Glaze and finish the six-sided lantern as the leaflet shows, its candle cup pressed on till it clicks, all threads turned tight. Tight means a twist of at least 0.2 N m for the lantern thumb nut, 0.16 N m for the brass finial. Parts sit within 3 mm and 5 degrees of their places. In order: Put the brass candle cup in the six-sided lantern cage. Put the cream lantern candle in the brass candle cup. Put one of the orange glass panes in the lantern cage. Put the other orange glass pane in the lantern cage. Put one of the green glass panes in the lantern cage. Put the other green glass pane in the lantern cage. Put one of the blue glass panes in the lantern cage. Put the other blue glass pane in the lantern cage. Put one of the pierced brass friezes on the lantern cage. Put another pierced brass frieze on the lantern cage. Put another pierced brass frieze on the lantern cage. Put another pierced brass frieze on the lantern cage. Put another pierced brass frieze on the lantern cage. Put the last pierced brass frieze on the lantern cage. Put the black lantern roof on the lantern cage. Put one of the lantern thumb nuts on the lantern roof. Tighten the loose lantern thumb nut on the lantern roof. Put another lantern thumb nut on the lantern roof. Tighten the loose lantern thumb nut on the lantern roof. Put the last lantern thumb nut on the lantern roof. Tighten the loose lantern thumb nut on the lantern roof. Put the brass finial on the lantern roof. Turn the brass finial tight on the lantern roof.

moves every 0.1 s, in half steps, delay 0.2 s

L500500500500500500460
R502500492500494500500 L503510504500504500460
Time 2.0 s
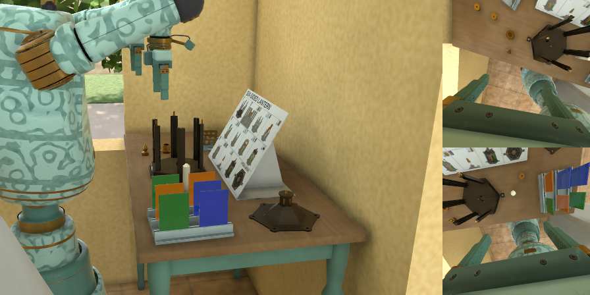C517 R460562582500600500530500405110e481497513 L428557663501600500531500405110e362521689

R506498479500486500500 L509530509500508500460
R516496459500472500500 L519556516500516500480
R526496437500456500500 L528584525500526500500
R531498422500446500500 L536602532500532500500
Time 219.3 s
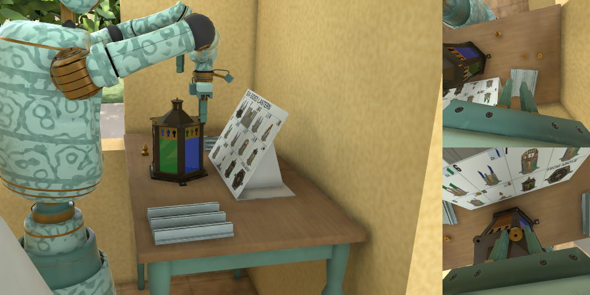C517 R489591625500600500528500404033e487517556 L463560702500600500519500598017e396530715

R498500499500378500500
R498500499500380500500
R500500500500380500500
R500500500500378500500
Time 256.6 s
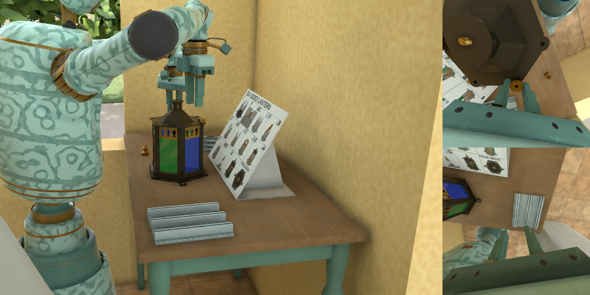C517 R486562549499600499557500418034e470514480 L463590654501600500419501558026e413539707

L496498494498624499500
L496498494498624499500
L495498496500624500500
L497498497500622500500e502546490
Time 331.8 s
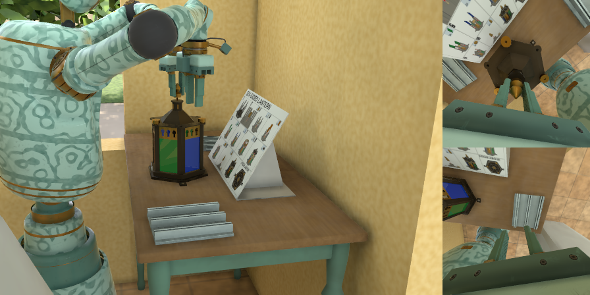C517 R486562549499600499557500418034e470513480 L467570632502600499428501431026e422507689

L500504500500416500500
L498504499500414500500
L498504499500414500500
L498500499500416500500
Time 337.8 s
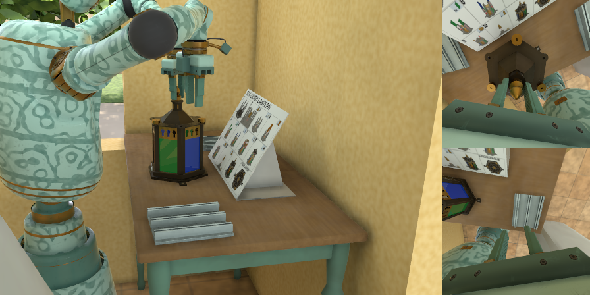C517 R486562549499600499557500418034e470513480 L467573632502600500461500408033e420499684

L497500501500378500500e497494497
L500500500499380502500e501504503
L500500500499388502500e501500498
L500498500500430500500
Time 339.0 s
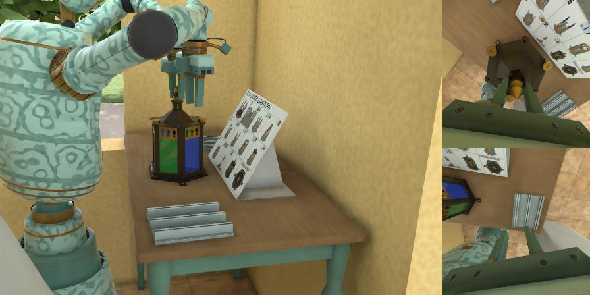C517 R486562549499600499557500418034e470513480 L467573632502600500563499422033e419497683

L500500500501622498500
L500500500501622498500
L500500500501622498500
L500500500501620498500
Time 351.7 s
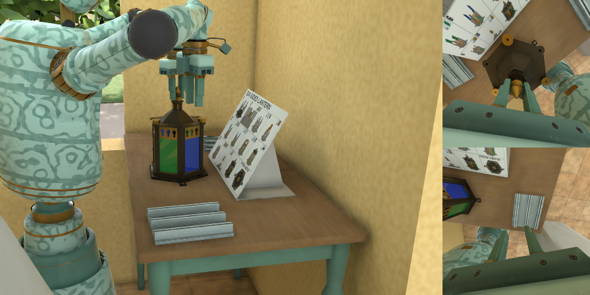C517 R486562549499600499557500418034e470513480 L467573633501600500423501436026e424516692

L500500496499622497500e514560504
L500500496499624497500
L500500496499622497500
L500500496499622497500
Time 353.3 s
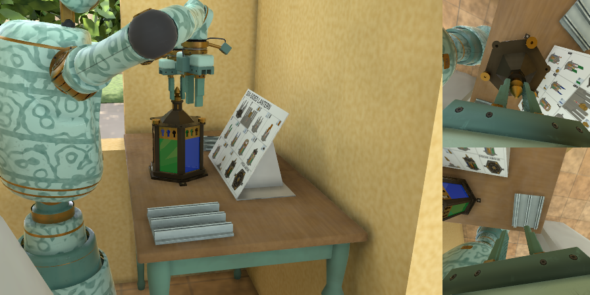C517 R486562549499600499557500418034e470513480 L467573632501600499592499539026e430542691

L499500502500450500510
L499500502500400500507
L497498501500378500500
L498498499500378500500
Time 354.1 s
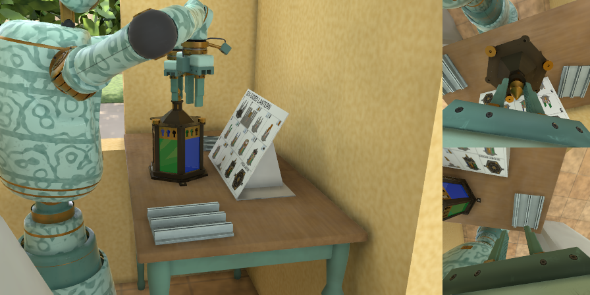C517 R486562549499600499557500418034e470513480 L467574632502600500516500599033e427530693

L498498499499378502500
L498498499498380499500
L500498500498380499500
L500498500499380502500
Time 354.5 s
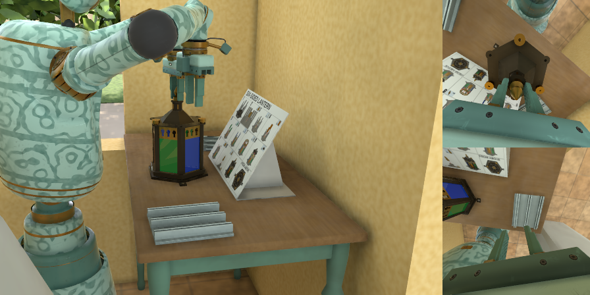C517 R486562549499600499557500418034e470513480 L467573632501600500433501574033e425519692

L498498499499378502500
L498498499499378502500
L497498501499378502500
L497500501499378502500
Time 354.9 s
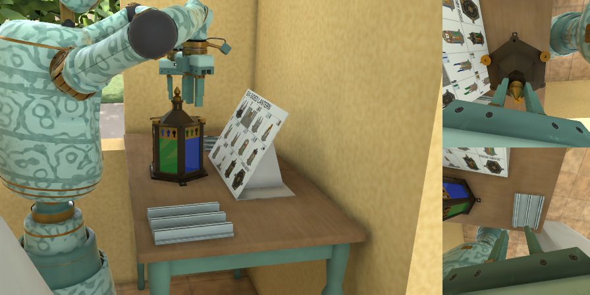C517 R486562549499600499557500418034e470513480 L467573632502600499400502494033e422508689

L498500499500378500500
L498498499500378500500
L500498500499380502500e489466475
L500498500499380502500e495484487
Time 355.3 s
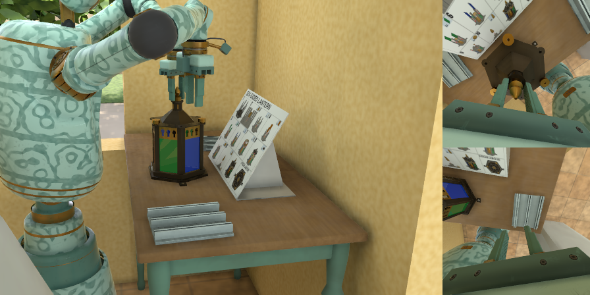C517 R486562549499600499557500418034e470513480 L467574632501600500443501418033e420498684

L500500500500378500500e498498499
L498500499500380500500e500504504
L498498499500378500500e499500502
L498498499500388500500e498496499
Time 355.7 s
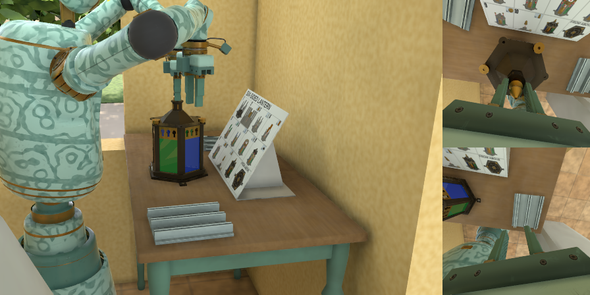C517 R486562549499600499557500418034e470513480 L467573632501600500528499404033e418493680

L500500500500428500500
L499500502500472500500
hold
L498498499
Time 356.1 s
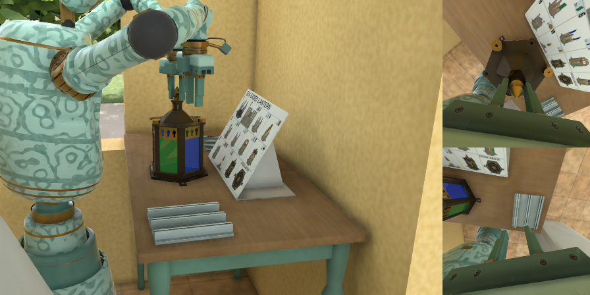C517 R486562549499600499557500418034e470513480 L467573632501600500586499449033e418493680

L498498499498510499467
L498500499500546500500
L498500499500586500500
L500500500500606500500
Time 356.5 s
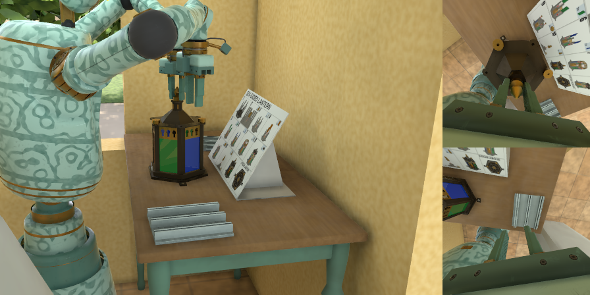C517 R486562549499600499557500418034e470513480 L467573632502600499586498449026e418493680

L500500500501612498500
L500500500499610497500
L501500498500612500500
L501500498500610500500
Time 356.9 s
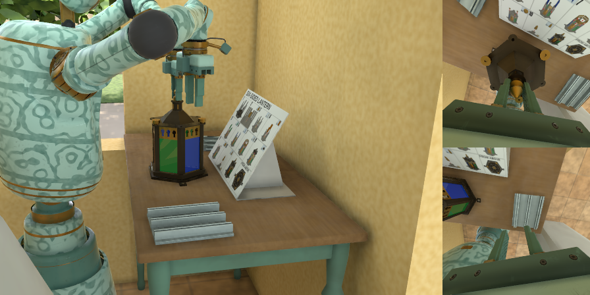C517 R486562549499600499557500418034e470513480 L467573632501600500533499406026e420502686

L501500498499608497500
L501500498499610497500
L501500498501610498500
L501500498501612498500
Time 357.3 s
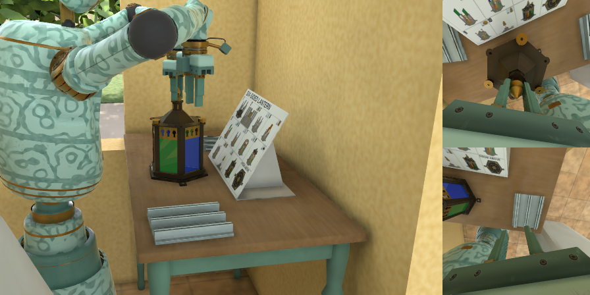C517 R486562549500600499557500418034e470513480 L467573633501600500454500411026e423511690

L502500496501610498500
L500500496501610498500
L500500496499608497500
L500500496499610497500e513554501
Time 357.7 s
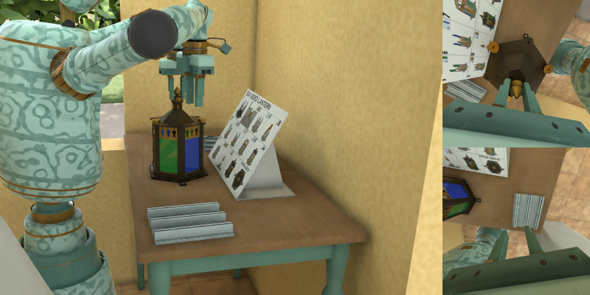C517 R486562549499600499557500418034e470513480 L467573633501600500404501472026e425521692

L500500496499610497500
L500500496499610497500
L499500497499606497500
L499500497499586497500
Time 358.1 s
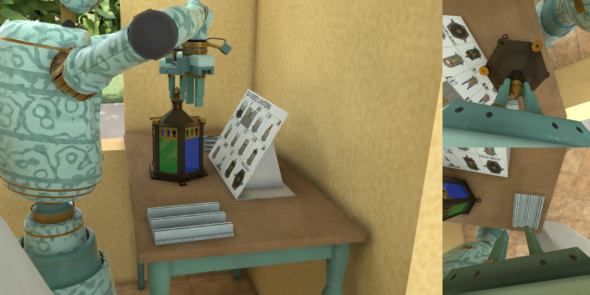C517 R486562549499600499557500418034e470513480 L467574633501600500413501550026e428531693

L499500497499564497500e507534494
L499500497499554497500
L499498497499552497500
L499498497498552499500
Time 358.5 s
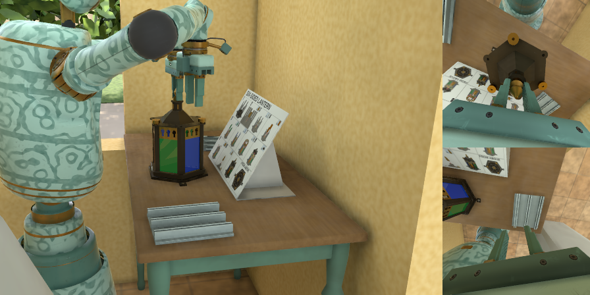C517 R486562549499600499557500418034e470513480 L467574633501600500460500592026e429538692

L499498497500552500500e501508498
L499498497500552500500e500500500
L498498499500552500500e499498502
L498498499500550500500
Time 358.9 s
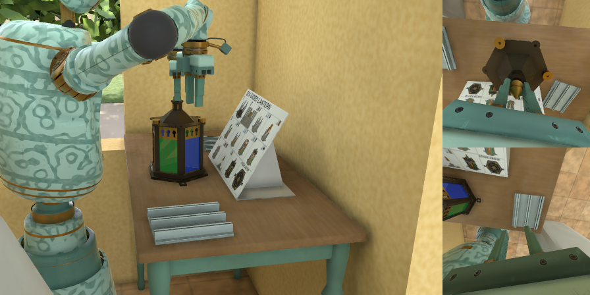C517 R486562549499600499557500418034e470513480 L467574632501600500498500600026e430541691

L498498499500550500500e500504500
L498498499501552498500e501500498
L498498499501552498500e497496503
L498498499500550500500
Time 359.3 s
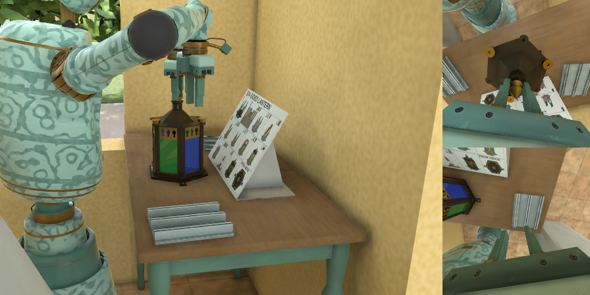C517 R486562549499600499557500418034e470513480 L467574632501600500535500594026e430542691

L498498499500550500500e499496502
L498498499501552498500
L498498499501552498500e500500500
L498498499501552498500e500498500
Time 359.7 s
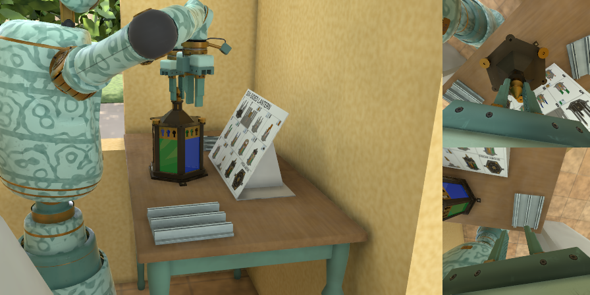C517 R486562549499600499557500418034e470513480 L467574632501600499567500574026e430542691

L498498499500498500500e500500500
hold
hold
hold
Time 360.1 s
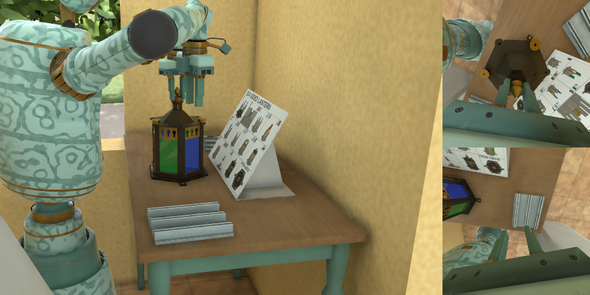C517 R486562549499600499557500418034e470513480 L467574632501600499583499556026e430542691

hold
L498498499500508500500e499494502
L498498499500516500500e499490502
L498498499500518500500
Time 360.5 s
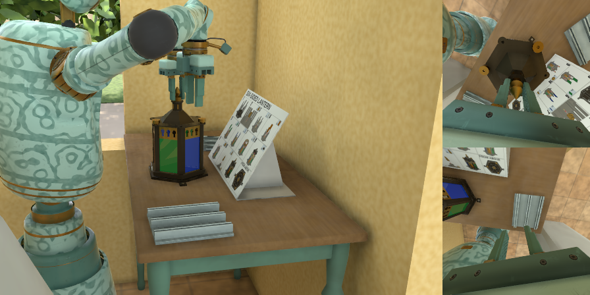C517 R486562549499600499557500418034e470513480 L467574632501600499580499560026e430542691

L498498499500516500500
L498498499500512500500
L498498499500508500500
hold
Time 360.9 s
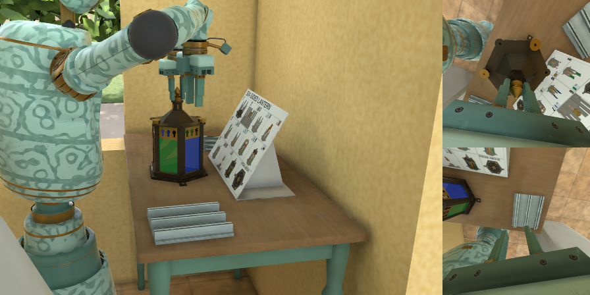C517 R486562549499600499557500418034e470513480 L467574632501600499586499551026e430541691

hold
L498498499500502500510
L498498499500502500508
hold
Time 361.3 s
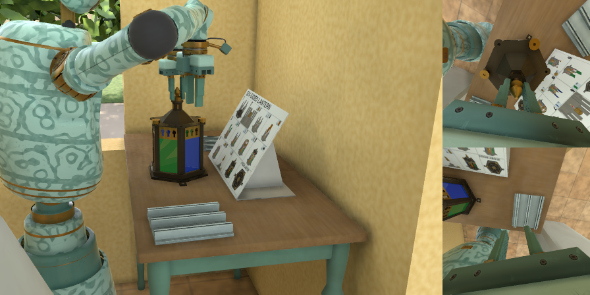C517 R486562549499600499557500418034e470513480 L467574632501600499587499550027e430542691

hold
L500490500
L500472500
L499448502500496500500
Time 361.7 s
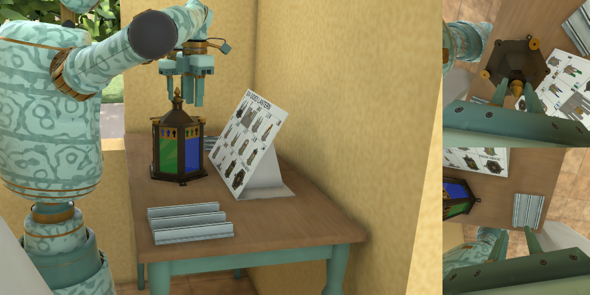C517 R486562549499600499557500418034e470513480 L467573632501600499587499549034e430542691

L496426505500488500500
L490426518500472500500
L480448537500452500500
L468472554499438502500
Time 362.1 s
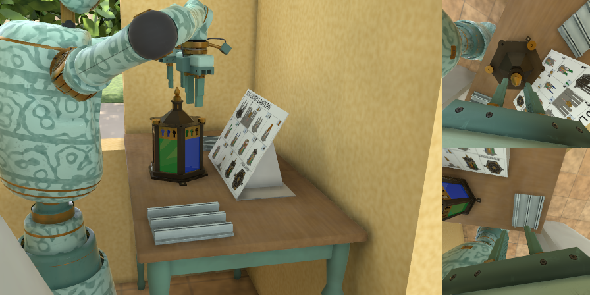C517 R486562549499600499557500418034e470513480 L467561633502600499584499554034e429532691

L460488566499434502500
L458496571499436502500
L456500575500436500500
L456504577502434501500
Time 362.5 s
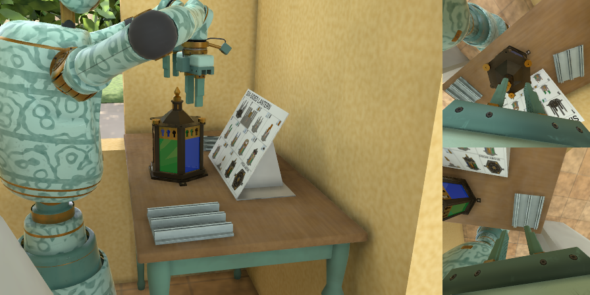C517 R486562549499600499557500418034e470513480 L460556645502600499553500585034e419522699

L455508578501434503500
L454510580499436502500
L451510581499436502500
L452510580501436503500
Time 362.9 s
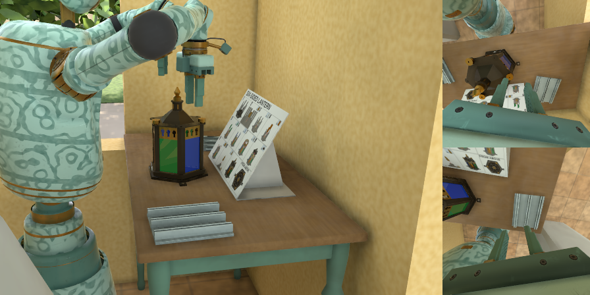C517 R486562549499600499557500418034e470513480 L451557661502600499507501600034e402520710

L456508575502440501500
L464508563502450501500
L474506543501466503500
L487502525501482503500
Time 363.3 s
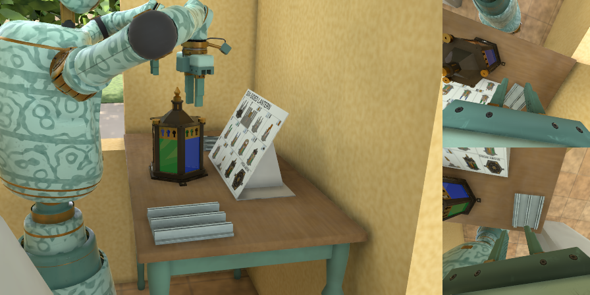C517 R486562549499600499557500418034e470513480 L441559677502600499462502593034e383522716

L495500511502492501500
hold
hold
hold
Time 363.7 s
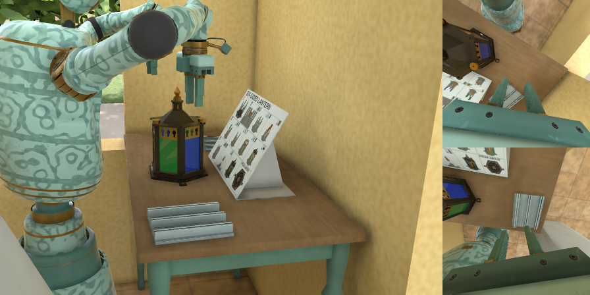C517 R486562549499600499557500418034e470513480 L439560682501600499451501587034e377523718

hold
hold
hold
hold
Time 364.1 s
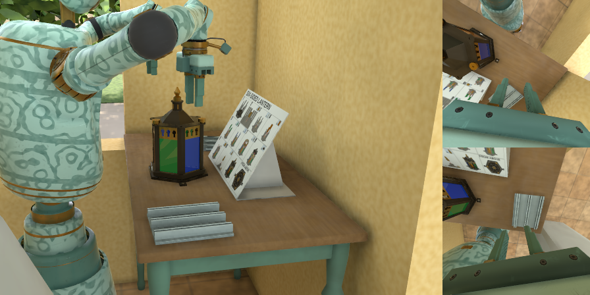C517 R486562549499600499557500418034e470513480 L439560682501600499451501587034e377523717

hold
hold
hold
hold
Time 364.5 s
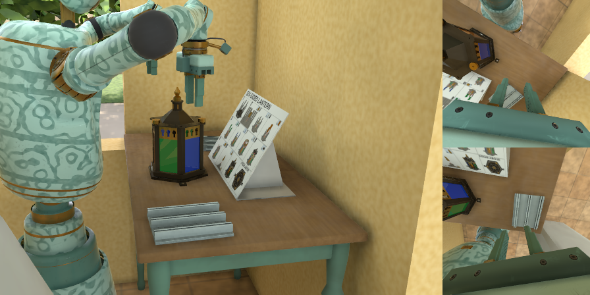C517 R486562549499600499557500418034e470513480 L439560682501600499451501587034e377523717

done
